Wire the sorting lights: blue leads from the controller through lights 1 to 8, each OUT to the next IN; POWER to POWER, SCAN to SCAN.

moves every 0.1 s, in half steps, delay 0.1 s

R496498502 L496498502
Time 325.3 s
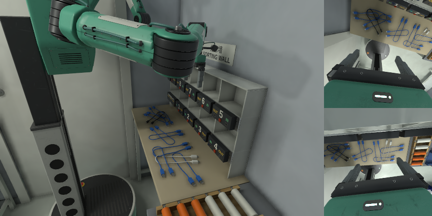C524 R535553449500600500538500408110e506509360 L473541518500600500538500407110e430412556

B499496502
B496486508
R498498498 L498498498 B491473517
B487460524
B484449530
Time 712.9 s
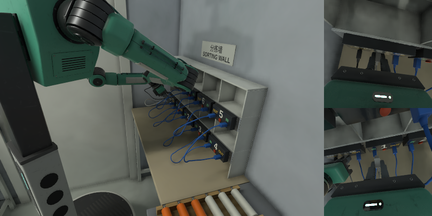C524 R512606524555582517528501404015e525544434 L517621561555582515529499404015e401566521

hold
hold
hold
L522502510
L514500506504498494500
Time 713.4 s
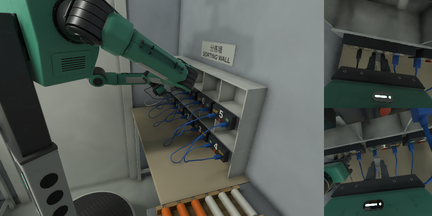C524 R512606524554582517528501404015e525544434 L517621561555582515528499404015e401566521

L504498502
L498496498
L496496498
hold
hold
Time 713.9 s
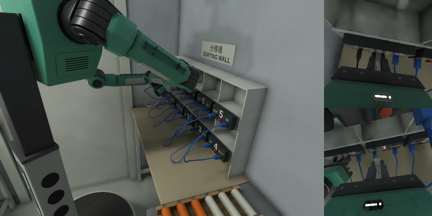C524 R513606525554582516528501404015e526544434 L517622561556581516529499404015e398568520

hold
L498496498500500498511
hold
hold
L496498500
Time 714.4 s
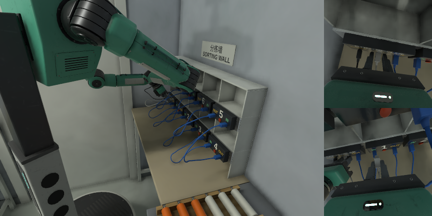C524 R512606525554582517528501404015e526544434 L517621561557581517529499404026e398568520

L496496500
L496486498
R498496500 L490474496
R498494498 L474464493
R498492498 L452462487
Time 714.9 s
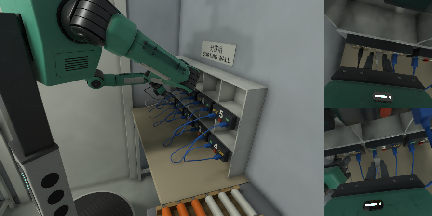C524 R513606525554582517528501404015e526544434 L514617561557580517529499404026e394570521

R498492498 L426468480
R498492500 L407478476
R498490500 L397484474
R498488498 L393484472
R498484498 L393488472
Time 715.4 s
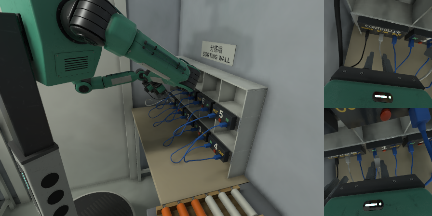C524 R512604525554582516528501404015e526543434 L491611555557580517529499404026e371578520

R498480498 L395492474
R498474500e506484510 L395494474
R496466506 L395494474
R491452526 L414496478
R483438548 L436498481
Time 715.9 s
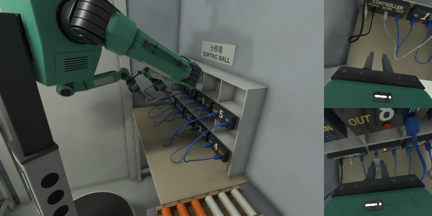C524 R512597527554582517528501404015e527540437 L465609549557580517529500404026e345581517

R477432566 L466500487
R478434574500500498500 L484500492
R491448566500498498500e475468561 L500498498
R507462550 L506498502
R519482528 L508498502
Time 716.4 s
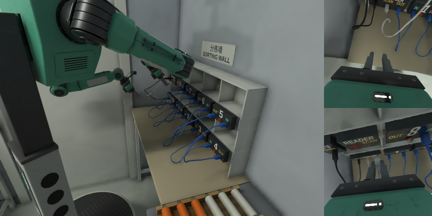C524 R509582544555582516528500404015e521532451 L461609548557580517529499404026e340581516

R522496512 L508498500
R518500502
R508500500 L502498500
hold
R500498498
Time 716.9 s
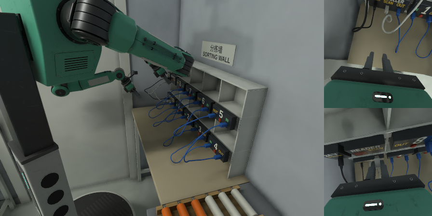C524 R512582546555582517529501404015e521532452 L462609548557580517529499404026e342581517

hold
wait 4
R500498496 L500498496
R502498494
hold
L500498496
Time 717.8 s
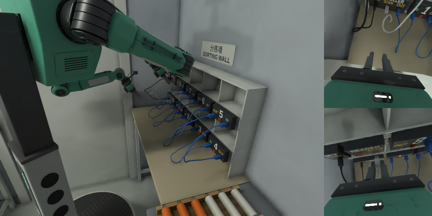C524 R513582546555582517529501404015e522532451 L462609548557580517529499404026e342581516

hold
hold
R502500500498500504500
R504502500498500506500
R508504500498502508500
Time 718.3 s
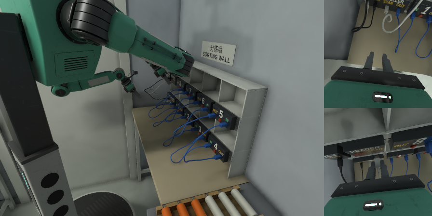C524 R513582546553583516528500404015e522532451 L462609548557580517529499404026e342581516

R510506500498502508500
R512502500
R512500502
R512498502
R510498502
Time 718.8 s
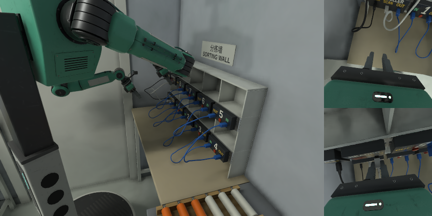C524 R516583547550585515528501404015e522532451 L462609548557580517529499404026e342581516

R510500500
hold
hold
R516502502
R526504503
R532504505
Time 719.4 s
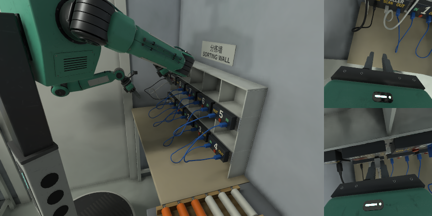C524 R517583547550586515528500404015e522532451 L462609548557580517529499404026e342581516

R538506507
R532506505
hold
R532506505
hold
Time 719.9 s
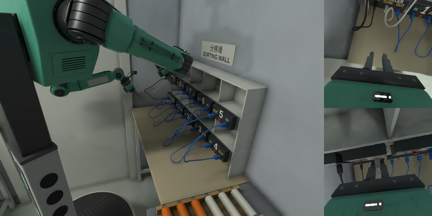C524 R518583547549586515528500404015e522532451 L461608548557580517529499404026e342581516

hold
hold
R524504503
R514502500e504494500
R504500498
R496498494
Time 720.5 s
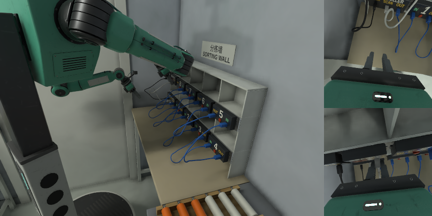C524 R518583547550586515528500404015e522531451 L462609548557580517529499404026e342581517

R494498494
hold
hold
R496498494500500500511
hold
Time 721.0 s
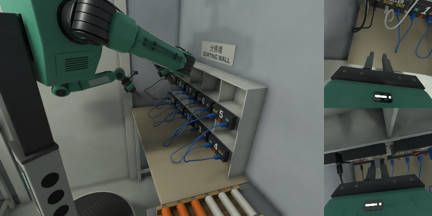C524 R518584547550585515528501404026e523531451 L462609548557581517529499404026e342581516

hold
hold
R498492498
R496478498
R486462494
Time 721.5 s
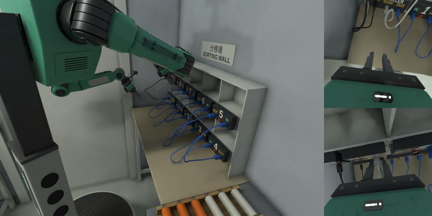C524 R517582547550585515528500404026e523531451 L462609548557581517529499404026e342581516

R470448489
R446442481
R423442476e494484516
R411444474
R413446474
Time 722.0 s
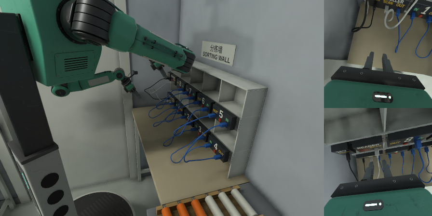C524 R502568542550585515528501404026e522527454 L462609548557580517529499404026e342581516

R430456477
R454470483e492486516
R476484489e500476512
R490492494e504476508
R496496496e504480506
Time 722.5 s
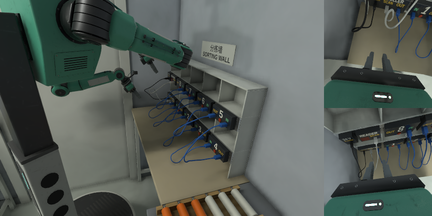C524 R491561539550585515528501404026e521523458 L462609548557580517529499404026e342581516

Re504484504
hold
hold
hold
hold
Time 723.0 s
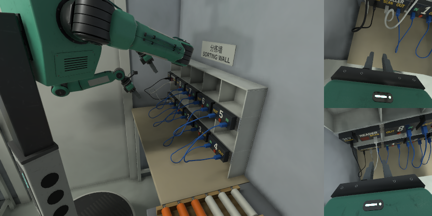C524 R490561539550585515528500404026e521521458 L462609548557580517529499404026e342581516

hold
hold
hold
hold
hold
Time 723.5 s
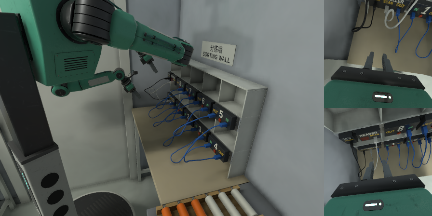C524 R490561539550585515528500404026e521521458 L462609548557580517529499404026e342581516

done
